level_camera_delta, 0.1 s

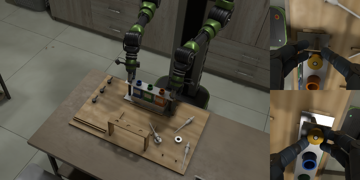R -7 1141 1148, 1 100 6, 15 -6 99, 19, tips 0 -18 145, 12 21 147, -12 15 146. L 227 1143 1030, 6 100 4, -47 7 -88, 19, tips 0 19 145, 12 -18 147, -12 -17 147. Base. Camera 1298, 1 73 68, 100 -1 0

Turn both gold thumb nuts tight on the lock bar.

R498500499499499501494t500502498i500494499m500498500 L485499504501502504509t500509502i500500500m500500500 B500500500
